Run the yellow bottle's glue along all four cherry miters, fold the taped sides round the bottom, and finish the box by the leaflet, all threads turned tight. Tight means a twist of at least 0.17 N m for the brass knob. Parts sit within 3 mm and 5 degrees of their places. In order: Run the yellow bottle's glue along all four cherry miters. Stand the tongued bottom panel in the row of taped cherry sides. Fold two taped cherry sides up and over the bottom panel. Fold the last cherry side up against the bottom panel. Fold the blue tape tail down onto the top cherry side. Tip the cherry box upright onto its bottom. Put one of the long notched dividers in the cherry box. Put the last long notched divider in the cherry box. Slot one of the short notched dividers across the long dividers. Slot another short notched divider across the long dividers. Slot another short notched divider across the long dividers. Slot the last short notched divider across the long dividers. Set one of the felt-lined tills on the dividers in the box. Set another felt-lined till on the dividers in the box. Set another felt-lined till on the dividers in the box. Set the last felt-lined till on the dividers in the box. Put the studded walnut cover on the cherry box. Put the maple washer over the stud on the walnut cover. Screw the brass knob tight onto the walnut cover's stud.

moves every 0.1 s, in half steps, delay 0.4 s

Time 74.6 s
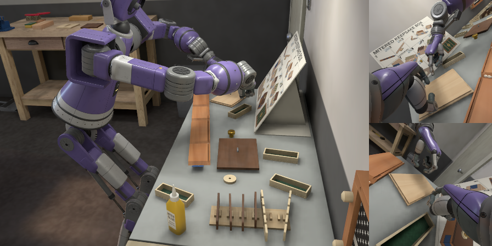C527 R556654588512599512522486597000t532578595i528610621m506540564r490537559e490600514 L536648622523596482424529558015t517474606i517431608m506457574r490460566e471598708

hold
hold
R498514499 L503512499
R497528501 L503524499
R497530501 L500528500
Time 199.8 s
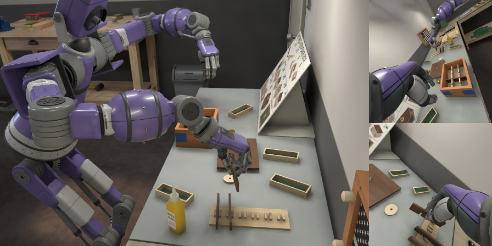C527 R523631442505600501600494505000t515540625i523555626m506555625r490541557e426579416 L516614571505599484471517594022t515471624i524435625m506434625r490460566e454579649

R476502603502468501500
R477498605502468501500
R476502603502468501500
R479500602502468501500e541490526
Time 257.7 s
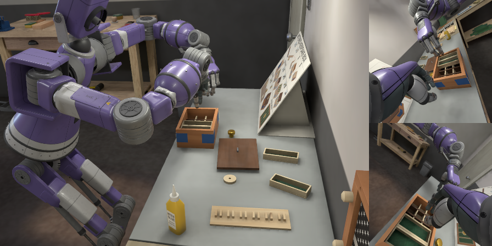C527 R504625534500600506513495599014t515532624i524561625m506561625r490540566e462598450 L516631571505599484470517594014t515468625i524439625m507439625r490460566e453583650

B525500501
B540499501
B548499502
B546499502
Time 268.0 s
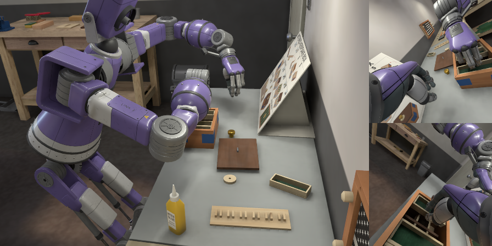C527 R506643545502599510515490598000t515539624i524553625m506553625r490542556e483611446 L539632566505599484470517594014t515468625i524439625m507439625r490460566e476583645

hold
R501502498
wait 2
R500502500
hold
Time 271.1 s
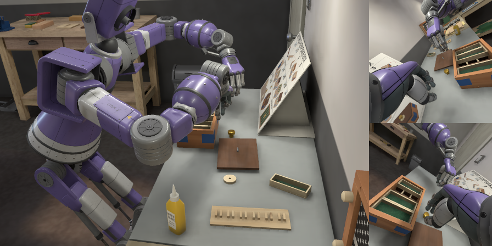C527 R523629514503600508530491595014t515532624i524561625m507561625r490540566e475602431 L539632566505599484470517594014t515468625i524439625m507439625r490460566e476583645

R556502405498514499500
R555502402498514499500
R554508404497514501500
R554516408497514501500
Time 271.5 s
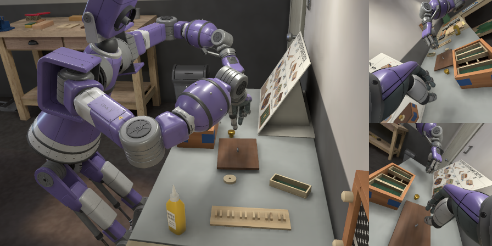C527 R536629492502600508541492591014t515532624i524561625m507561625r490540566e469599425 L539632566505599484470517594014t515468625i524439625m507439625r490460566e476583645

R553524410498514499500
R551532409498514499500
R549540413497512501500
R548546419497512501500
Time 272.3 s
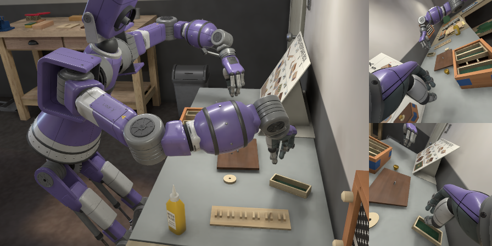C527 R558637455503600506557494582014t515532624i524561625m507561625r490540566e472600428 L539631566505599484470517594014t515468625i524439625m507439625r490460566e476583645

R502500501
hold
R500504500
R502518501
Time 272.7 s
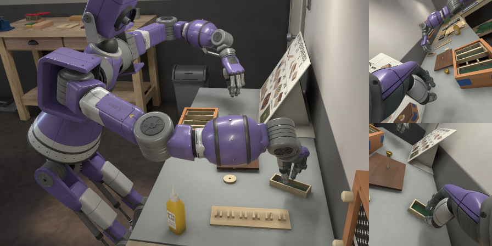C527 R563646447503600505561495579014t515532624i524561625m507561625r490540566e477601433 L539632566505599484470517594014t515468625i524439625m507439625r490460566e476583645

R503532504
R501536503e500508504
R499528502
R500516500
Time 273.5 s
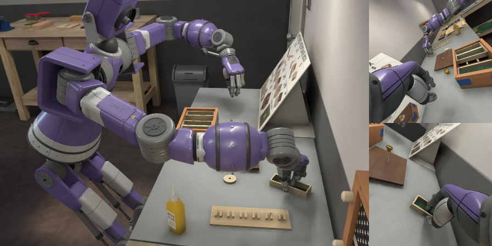C527 R563653448503600504561495579014t515532624i524561625m507561625r490540566e477603434 L539632566505599484470517594014t515468625i524439625m507439625r490460566e476583645

Ri500495500m500495500
Rt500504500i499495500m500495500
Rt500504500i499495500m500495500
Rt500504500i500495500m500495500
Rt500501500i500498500m500499500
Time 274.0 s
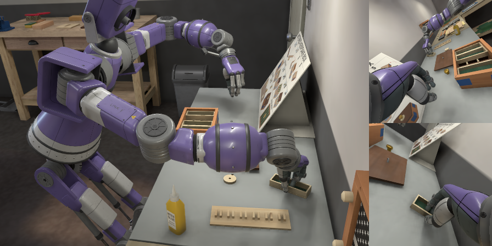C527 R563654448503600504561495579009t515535624i524558625m507558625r490540566e477603435 L539632566505599484470517594014t515468625i524439625m507439625r490460566e476583645

R500490500t501507498i499497499m499497498r500500499
R500476500t501513495i498495497m499494496r500500497
R500450500t502517493i498493496m499492495
R500436500r500500497
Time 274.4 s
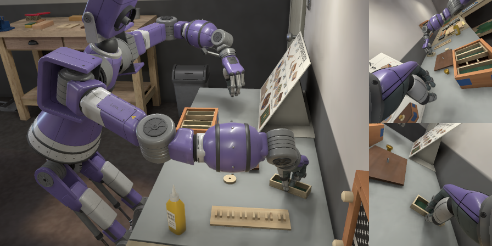C527 R563654448503600504561495579002t515537625i524554626m507554626r490540566e477603435 L539632566505599484470517594014t515468625i524439625m507439625r490460566e476583645

R500452500t502516494i498491497m499492496r500500497
hold
Rr500500497
R500500500
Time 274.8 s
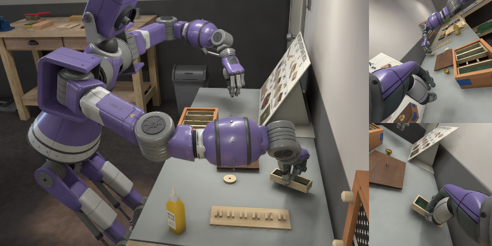C527 R563645448503600504561495579000t515539624i523554625m506553625r490540563e477600433 L539632566505599484470517594014t515468625i524439625m507439625r490460566e476583645

R497496505r500501497
R479476532498494499500
R458456564498488499500
R444444582498484499500t501516494r500501499
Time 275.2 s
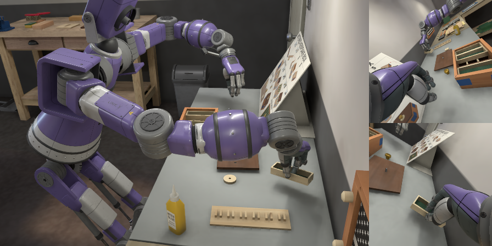C527 R563643448503600504561495579000t515539624i523553625m505553625r490540560e477599433 L539632566505599484470517594014t515468625i524439625m507439625r490460566e476583645

R444446586499484502500e475484474
R444456588499486502500
R442466591500484500500r500501499
R438478594500484500500
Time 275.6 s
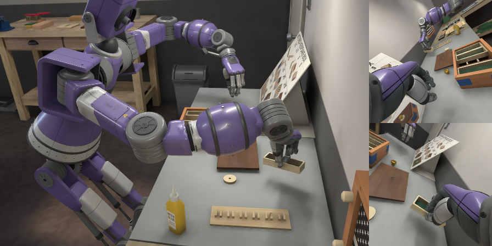C527 R555635459504600503555496584000t515539624i523553625m505553625r490541557e471599427 L539631566505599484470517594014t515468625i524439625m507439625r490460566e476583645

R438490594500484500500
R437496596499484502500
R439500597499484502500
R438500599500484500500e514498512
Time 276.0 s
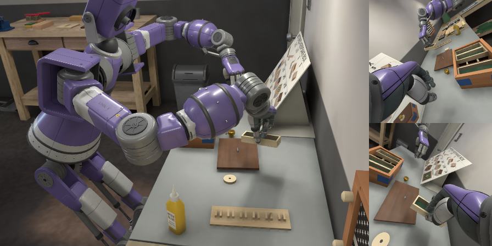C527 R545628475504600502546497589000t515539624i523553625m505553625r490542556e469597424 L539632566505599484470517594014t515468625i524439625m507439625r490460566e476583645

R440500595498484499500
R439498592498486499500
R436500598500484500500
R437500596499484502500
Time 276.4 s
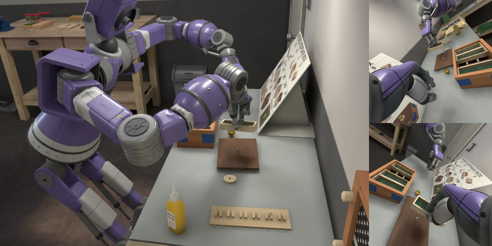C527 R531627495503600501536498593000t515539624i523553625m505553625r490543556e469598424 L539632566505599484470517594014t515468625i524439625m507439625r490460566e476583645

R440500595499484502500
R440502595500486500500
R443508590500486500500
R459522562500490500500e524506537
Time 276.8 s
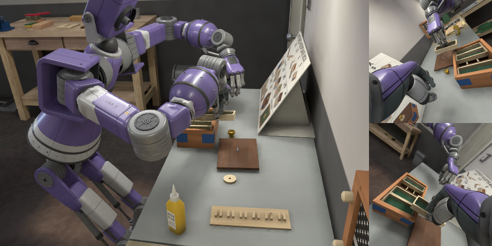C527 R518627515504600500526499597000t515539624i523553625m505553625r490543556e474598429 L539632566505599484470517594014t515468625i524439625m507439625r490460566e476583645

R480534530
R494526508500498500500
hold
R500500500
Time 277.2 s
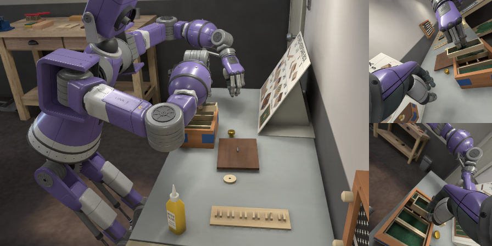C527 R505628534504600499515500599000t515539624i523553625m505553625r490543556e482599439 L539632566505599484470517594014t515468625i524439625m507439625r490460566e476583645

hold
hold
R501502498502502501500
R501506498504502502500
R500510500t501516494i498491496m500493497
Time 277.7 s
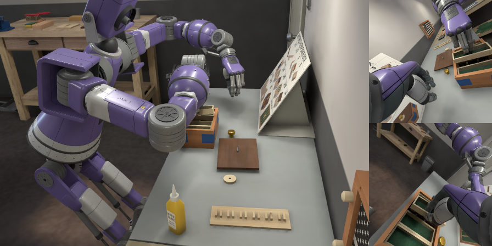C527 R504633536504600499514500599000t515539624i523553625m505553625r490543556e483600442 L539632566505599484470517594014t515468625i524439625m507439625r490460566e476583645

R500510500
R497510501
R497508501
R497508501
R499510502
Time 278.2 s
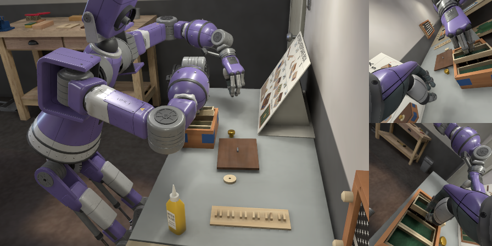C527 R504634536503600501515499599000t515539624i523553625m505553625r490543556e482602441 L539632566505599484470517594014t515468625i524439625m507439625r490460566e476583645

R501512503501500503500
R503510504500500504500
R503508504501500507500
R502510501
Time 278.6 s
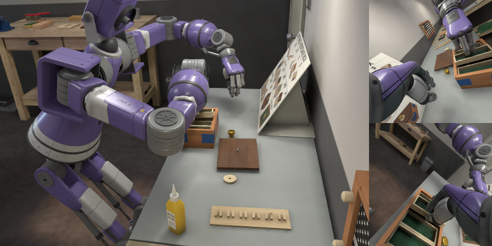C527 R503636536503600501515499599000t514539624i523553625m506553625r490543556e482603441 L539632566505599484470517594014t515468625i524439625m507439625r490460566e476583645

R503510499502500505500
R504510497502500505500
R501510498
R501510498
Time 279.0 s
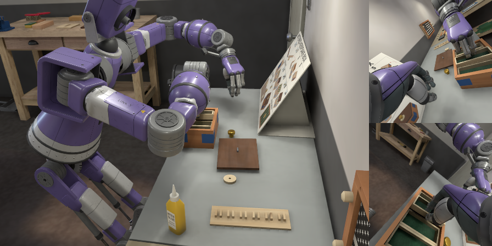C527 R504638536500600501515499599000t514539624i523553625m506553625r490543556e482604442 L539632566505599484470517594014t515468625i524439625m507439625r490460566e476583645

hold
hold
Rt500512496i499493498m500495498
R500502500t500504499i500498499m500498499
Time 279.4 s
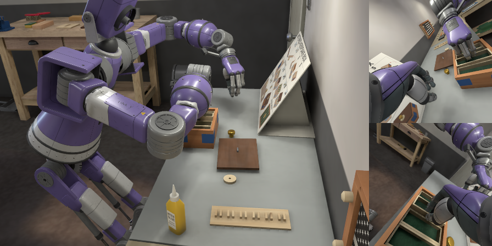C527 R504640536496600502515499599000t514539624i523553625m506553625r490543556e482606442 L539632566505599484470517594014t515468625i524439625m507439625r490460566e476583645

Rt500499500i500501500m500501500
Rt500499500m500501500
Rt500498500i499502500m500502500
Rt500498500i500502500m500502500
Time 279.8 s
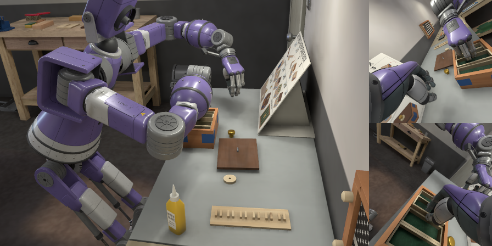C527 R504641536497600502515499599000t514539624i523553625m506553625r490543556e482606442 L539632566505599484470517594014t515468625i524439625m507439625r490460566e476583645

Rt500494500i500506500m500506500r500499502
Rt500493500r500499505
Rt501493500i501504500r500497506
Rt501498500r500498506
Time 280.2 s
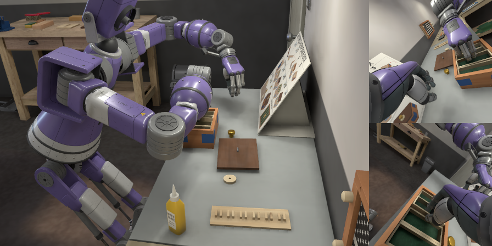C527 R504641536497600502515499599004t514537624i523556625m506556626r490543556e482606442 L539632566505599484470517594014t515468625i524439625m507439625r490460566e476583645

R500498500t501501500r500499505
R500490500t500502500
R500480500r500500502
R500462500r500500501
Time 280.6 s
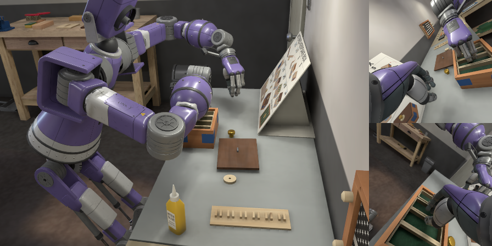C527 R504641536497600502515499599015t514531624i523561625m506561626r490541560e482606442 L539632566505599484470517594014t515468625i524439625m507439625r490460566e476583645

R500452500r500500501
R500464500
R500486500
hold
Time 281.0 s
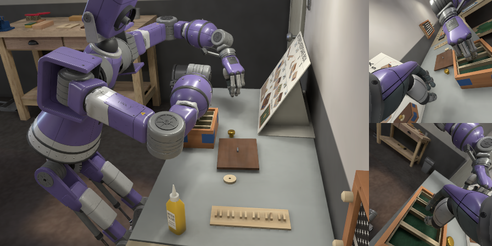C527 R504639536497600502515499599014t515532624i524561625m506561626r490540565e482605442 L539632566505599484470517594014t515468625i524439625m507439625r490460566e476583645

hold
Ri500501500
Rt500492502i501511501m500505500r500500501
Rt499471502i501535499m500518501r499502515
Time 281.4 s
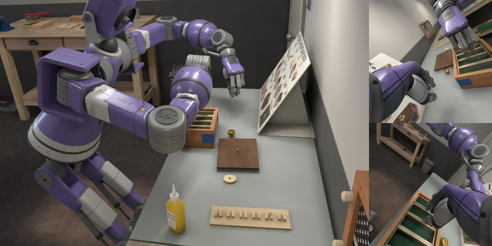C527 R504632536497600502515499599014t515532624i524561625m506561626r490540566e483602442 L539632566505599484470517594014t515468625i524439625m507439625r490460566e476583645

Rt499450495i501554490m500548495r497525542
Rt500446485i497555482m498560485r496562547
Rt498458481i496536483m498546484r497588522
Rt500476484i497518488r500569498
Rt501490492m499510493
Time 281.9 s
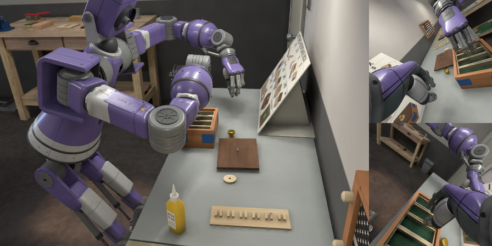C527 R504632536497600502515499599032t515524626i525573627m506567626r490540569e483602442 L539632566505599484470517594014t515468625i524439625m507439625r490460566e476583645

Rt502496496r501510494
R501500498500504500500t501501501i500499502m500502500r500501500
R511502488500516500500m500500501r500500501
R520506474498528499500m500499501
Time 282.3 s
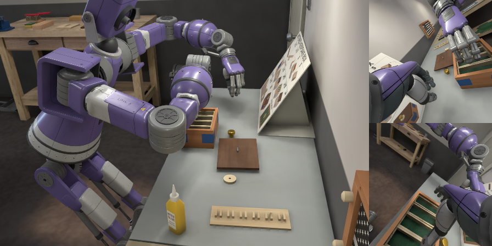C527 R504632536497600502515499599096t513467610i521627609m504625612r486620611e483602442 L539632566505599484470517594014t515468625i524439625m507439625r490460566e476583645

R524508467498536499500e484490474
R524508467500536500500
R525506468500536500500
R525508468498536499500
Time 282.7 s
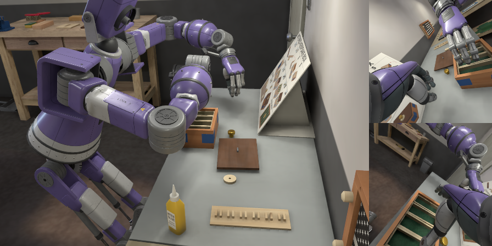C527 R505632535497600502519499598096t515465608i521629608m504629610r487629606e483602441 L539632566505599484470517594014t515468625i524439625m507439625r490460566e476583645

R525508468498536499500
R525508468498536499500
R523506469498536499500
R523508469498538499500
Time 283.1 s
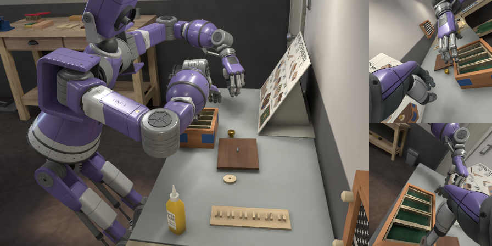C527 R510634528497600502544499590096t515466608i521628609m504628610r487629606e479601436 L539632566505599484470517594014t515468625i524439625m507439625r490460566e476583645

R525508470500536500500
R525508468500536500500
R525506468498536499500
R525508468497536501500
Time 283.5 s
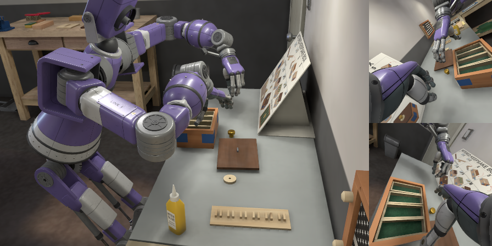C527 R515635522498600502567500575096t515466608i521628609m504628610r487629606e476601433 L539632566505599484470517594014t515468625i524439625m507439625r490460566e476583645

R525508468498536499500e499496497
R525508468498538499500
R523506469498536499500
R523508469498536499500
